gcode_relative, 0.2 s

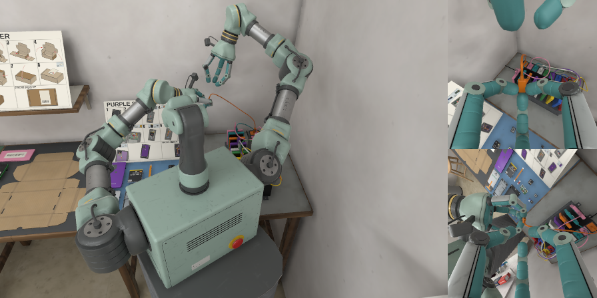R 472 -336 473, 0 40 -92, -25 -89 -39, 24, tips 0 -20 147, 17 10 146, -17 10 146. L 470 -302 377, 4 -85 -53, -85 -31 42, 8, tips 0 14 133, 13 -8 133, -7 -4 130. Base. Camera -382 197 1002, 62 -43 -66, -55 -83 2

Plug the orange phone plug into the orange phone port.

T1 G91 G1 X-1.0 Y1.3 Z-21.3 A0.4 B-0.4 C2.2 S24.0
T2 G91 G1 X0.0 Y0.0 Z0.0 A0.0 B0.0 C0.0 S0.0
